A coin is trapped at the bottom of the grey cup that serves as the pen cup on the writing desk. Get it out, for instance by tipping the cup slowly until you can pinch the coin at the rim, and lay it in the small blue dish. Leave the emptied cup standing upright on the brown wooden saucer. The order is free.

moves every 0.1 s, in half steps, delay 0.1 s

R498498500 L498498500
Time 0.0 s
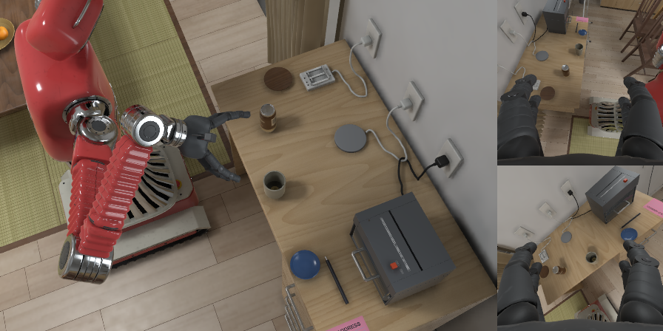C564 R483760394574566513482538409126t518426647i518574647m482574647r482426647e401769331 L455752512530567432410495456126t518574647i518426647m482426647r482574647e404773595

R498508499t500504500i500496500m500496500r500504500
R497522497500498500500t500507500i500493500m500493500r500507500
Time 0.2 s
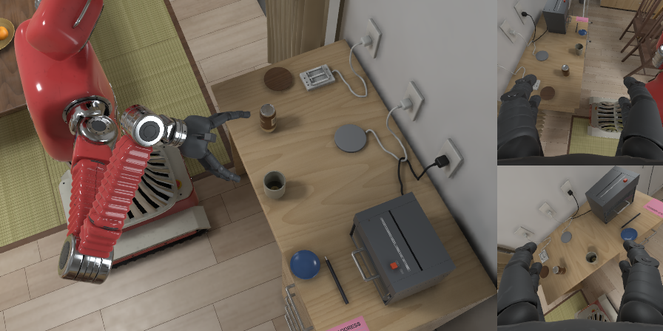C564 R483761394574566513482538409126t518426647i518573647m482573647r482427647e401769331 L455752513530567432410495456126t518574647i518426647m482426647r482574647e404773595

R494544493497490497500t500510500i500491500m500491500r500509500e440510491
R493564489492482494500t500510500i500490500m500490500r500510500e400502492
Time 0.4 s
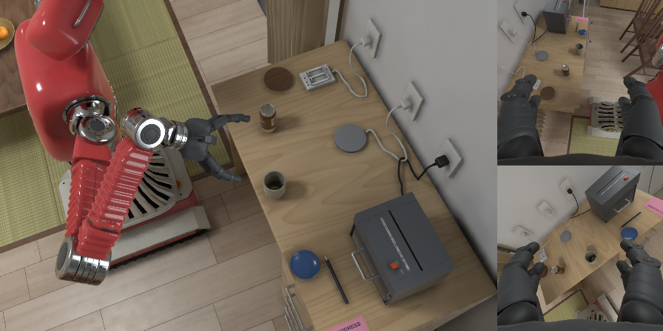C564 R483766393574566515485537408116t518434647i518566647m482566647r482434647e395770330 L456752513529567432410495456126t518574647i518426647m482426647r482574647e404773595

R491578488490476490500t500508500i500490500m500490500r500510500e388504497 L498496499
R493594487487470489500t500506500i500496500m500496500r500504500e398518501
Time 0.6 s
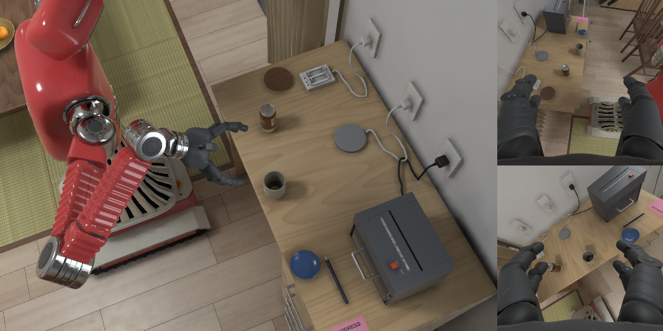C564 R482774392575564518494534406104t518440647i518560647m482560647r482440647e384770330 L455752513530567432410495456126t518574647i518426647m482426647r482574647e404773595

R495608487487464487500t500504500i500496500m500496500r500504500e413536504
R497610488487464489500t500499501i500492501m500492501r500508501
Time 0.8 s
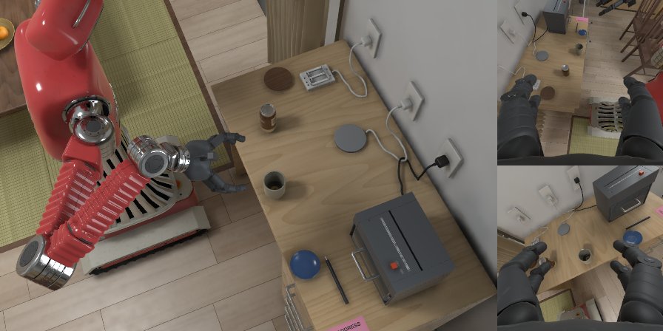C564 R482782391575562523504530405100t518443647i518558647m482558647r482442647e378772330 L455752513530567432410495456126t518574647i518426647m482426647r482574647e404773595

R500612492485464487500t500513502i500472500m500472500r500528500
R503616493483462488500t500499499i500500499m500500499r500500499
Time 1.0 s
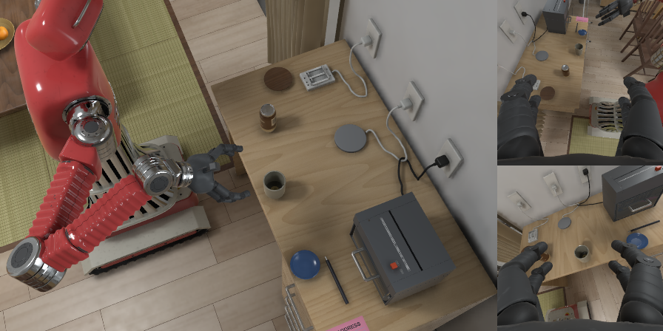C564 R482794391574560530518525405094t518443648i518553648m482553648r482447648e371776331 L455752513530567432410495456126t518574647i518426647m482426647r482574647e404773595

R505612497485462487500t500502499i500502499m500502499r500498499
R511610502485464487500t500495498i500514499m500514499r500486499e503528497
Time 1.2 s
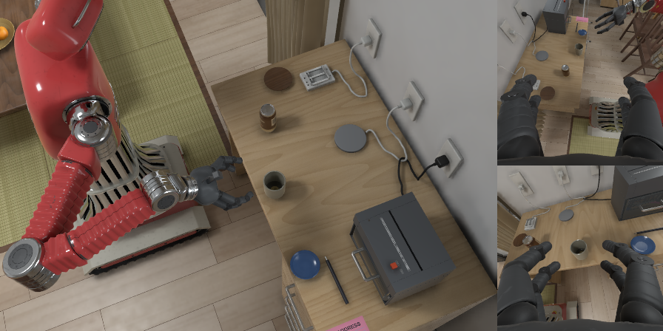C564 R482806390572559536532518407083t518447648i518546648m482546648r482454648e367779331 L455752513530567432410495456126t518574647i518426647m482426647r482574647e404773595

R518608506485464487500e523528493
R524600513485464489500e547524491
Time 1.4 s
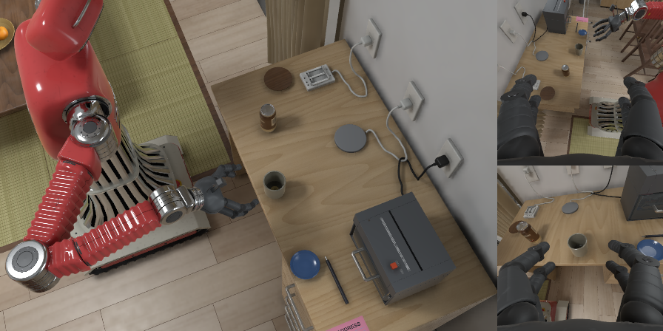C564 R483818391570557543544512411091t518445647i518553647m482553647r482447647e367782331 L455752513530567432410495456126t518574647i518426647m482426647r482574647e404773595

R526586516486470491500e553520490
R527568520488478493500
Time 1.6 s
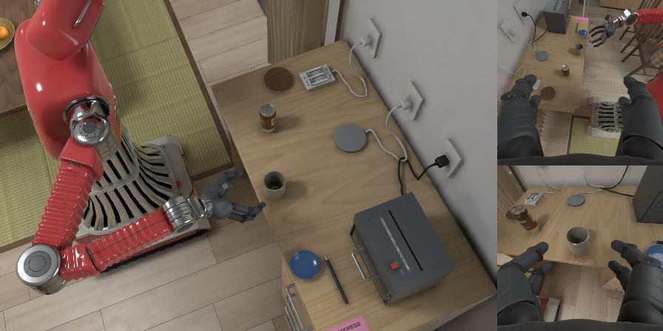C564 R486828393567557548556506417095t518444646i518555647m482555647r482445647e371785330 L455752512530567432410495456126t518574647i518426647m482426647r482574647e404773595

R525548521493486496500
R520526516498492499500
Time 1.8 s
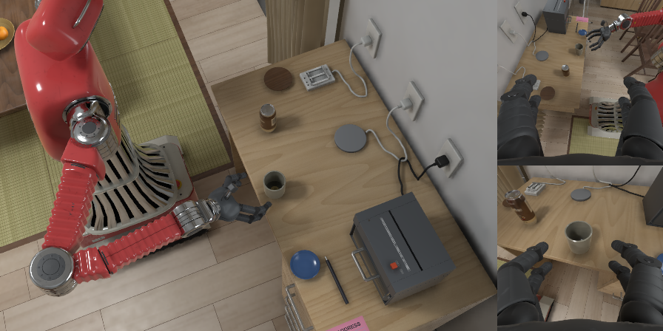C564 R490836395564557551562501422095t518444646i518556647m482556647r482444647e380787329 L456752512530567432410495456126t518574647i518426647m482426647r482574647e404773595

R513512511
R505504505
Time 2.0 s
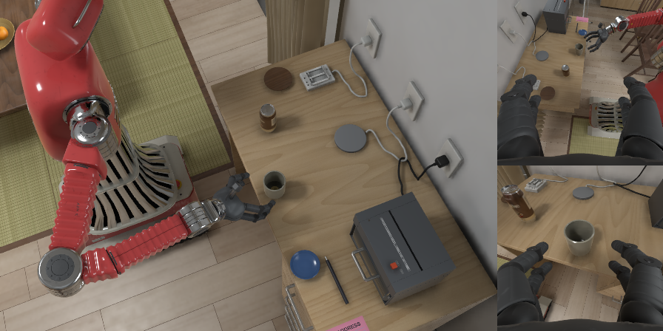C564 R491837396563557552563500423095t518444646i518556647m482556647r482444647e382787329 L456752513530567432410495456126t518574647i518426647m482426647r482574647e404773595

hold
hold
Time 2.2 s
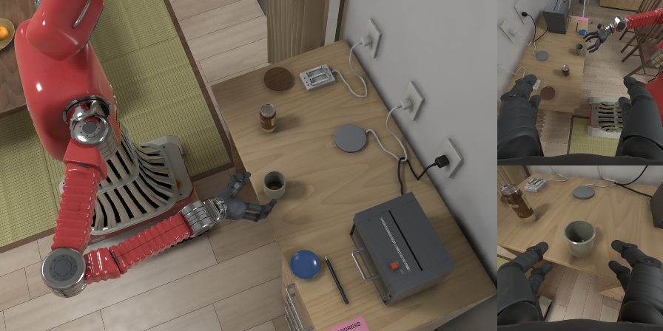C564 R492838397563557552563500423095t518444646i518556647m482556647r482444647e383787329 L456752513530567432410495456126t518574647i518426647m482426647r482574647e404773595

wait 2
R498496500
R498494500
hold
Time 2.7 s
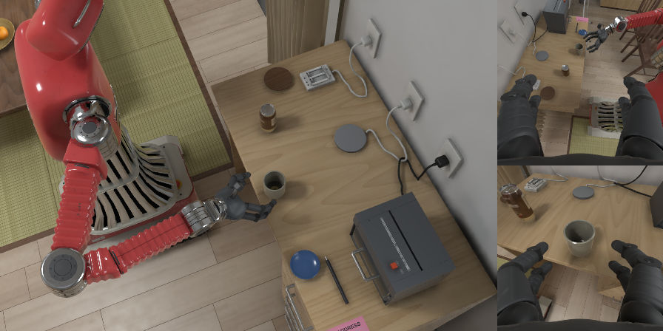C564 R492838397563557552563500422095t518444646i518556647m482556647r482444647e383787329 L456752513530567432410495456126t518574647i518426647m482426647r482574647e404773595

hold
R500498500t500502500
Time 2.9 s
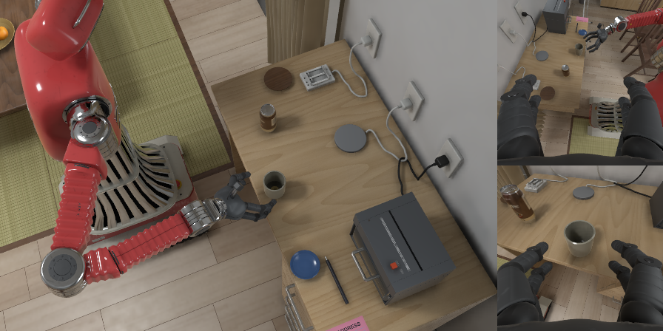C564 R492837397563557552563500422095t518444646i518556647m482556647r482444647e383787329 L456752512530567432410495456126t518574647i518426647m482426647r482574647e404773595

R505504505t500509500i500497500m500497500r500503500
R515514513t500508500i500493500m500493500r500507500
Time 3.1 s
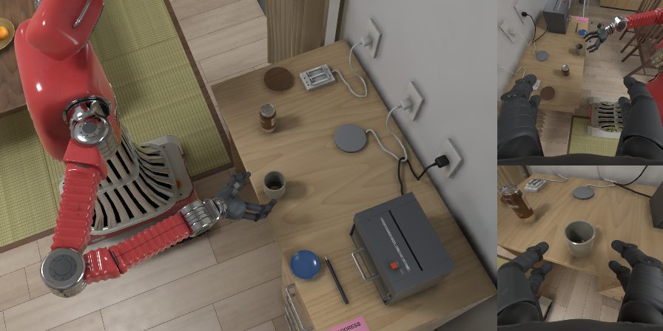C564 R492838397564557552563500423091t518448646i518555647m482555647r482445647e384787329 L455752512530567432410495456126t518574647i518426647m482426647r482574647e404773595

R531526526t500503500i500490500m500490500r500510500
R541536536i500495500m500495500r500505500
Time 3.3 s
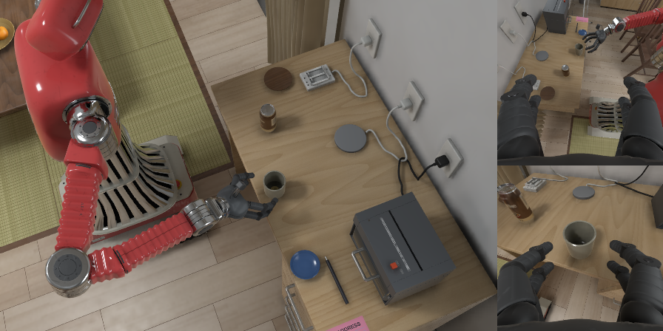C564 R495841400564557552563500422081t518452646i518550647m482550647r482450647e389786328 L455752512530567432410495456126t518574647i518426647m482426647r482574647e404773595

R544540539i500495500m500495500r500505500
R538534532t500501500
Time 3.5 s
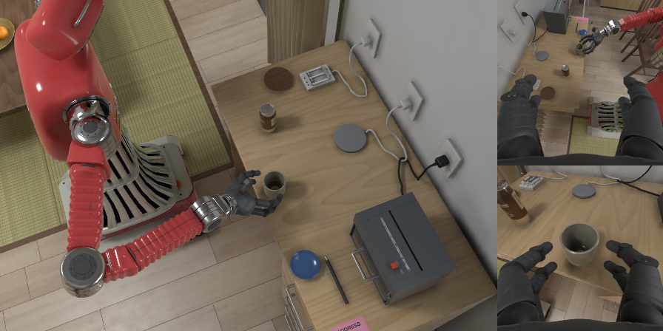C564 R499844403563557552563501423080t518451646i518547647m482547647r482452647e394787329 L456752513530567432410495456126t518574647i518426647m482426647r482574647e404773595

R525520521t500503500i500498500m500498500r500502500
R513510513t500500501i500499500m500499500r500501500
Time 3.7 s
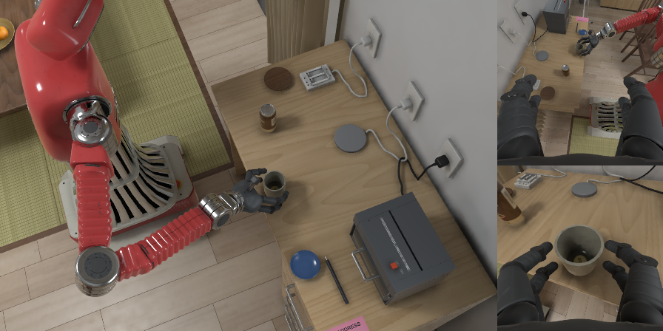C564 R503848406563557552563501423078t518451646i518545647m482545647r482455647e401788329 L456752513530567432410495456126t518574647i518426647m482426647r482574647e404773595

R505504505t500504501i500493500m500493500r500507500
Rt500501500i500499500m500499500r500501500
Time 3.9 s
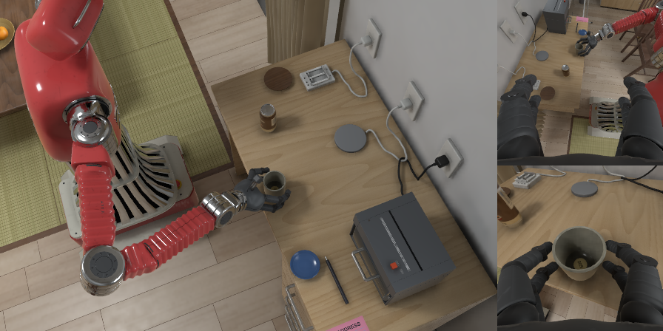C564 R504849407563557552563500423075t518453647i518544647m482544647r482456647e405788330 L456752513530567432410495456126t518574647i518426647m482426647r482574647e404773595

Rt500502500i500498500m500498500r500502500
Ri500499500m500499500r500501500
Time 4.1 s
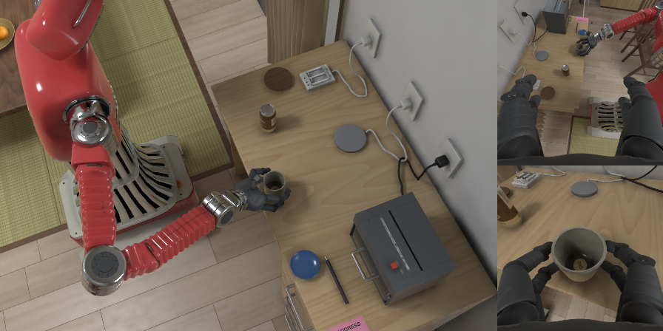C564 R504849407563557552563500423072t518454647i518542647m482542647r482458647e405788330 L456752513530567432410495456126t518574647i518426647m482426647r482574647e404773595

Rt500504500i500495500m500495500r500505500
hold
Rt500504500i500495500m500495500r500505500
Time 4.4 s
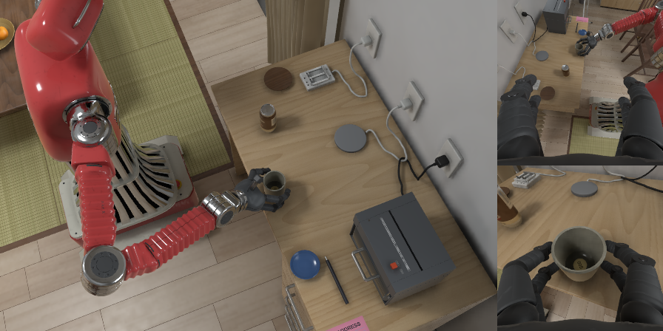C564 R504849407563557552563500422067t518456647i518540647m482540647r482460647e405788330 L456752513530567432410495456126t518574647i518426647m482426647r482574647e404773595

Rt500505500i500495500m500495500r500505500
Ri500495500m500495500r500501500
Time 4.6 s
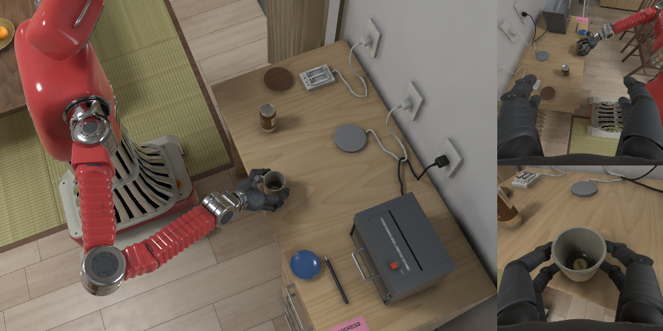C564 R504849407563557552563500423062t518459647i518537647m482537647r482462647e404788330 L456752513530567432410495456126t518574647i518426647m482426647r482574647e404773595

Rt500505500i500495500m500495500
Rt500505500i500499500m500500499r500499500
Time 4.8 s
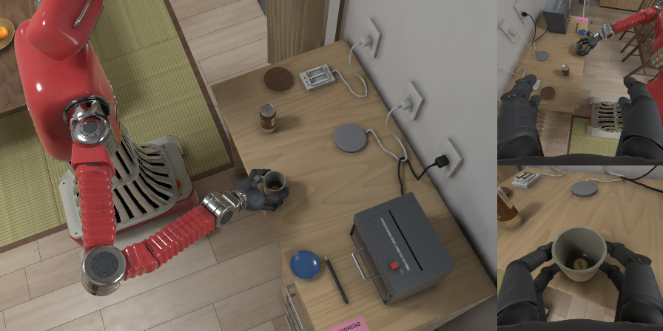C564 R504849407563557552563500422057t518462647i518535647m482536647r482462647e404788330 L456752513530567432410495456126t518574647i518426647m482426647r482574647e404773595

Rt500505500i500501500m500501500
Rt500503499i500494499m500494499r500506499
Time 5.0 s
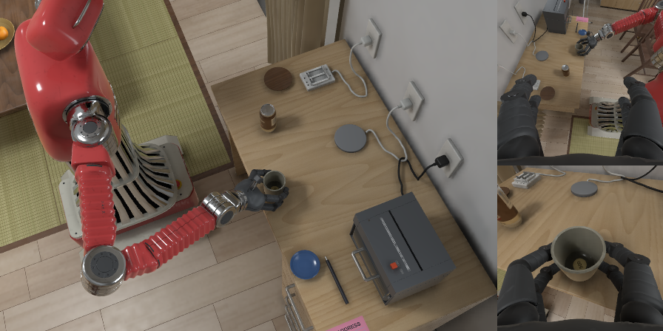C564 R504849407563557552563500422055t518463647i518534647m482535647r482461647e404788330 L456752513530567432410495456126t518574647i518426647m482426647r482574647e404773595

Rt500507498i500486497m500486498r500512498
Rt500511497i500480495m500479495r500518496
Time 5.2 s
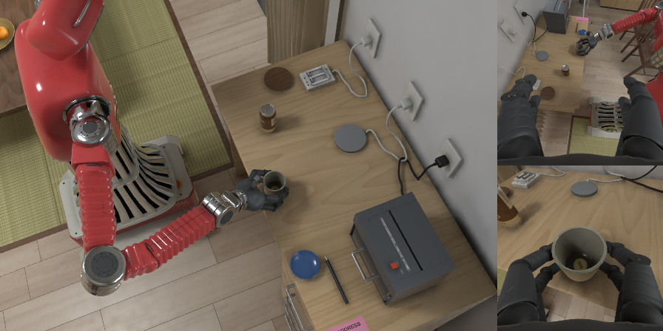C564 R504849407563557552563500422054t518464647i518534647m482535647r482463647e404788330 L456752513530567432410495456126t518574647i518426647m482426647r482574647e404773595

Rt500512498m500481496
hold
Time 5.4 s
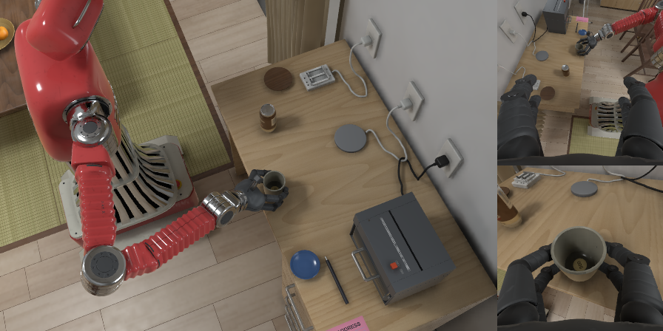C564 R504849407563557552563500422052t518465646i518532646m482534646r482463646e404788330 L456752512530567432410495456126t518574647i518426647m482426647r482574647e404773595

Ri500483496r500517497
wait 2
R500482500
R501466498502502500500e487504497
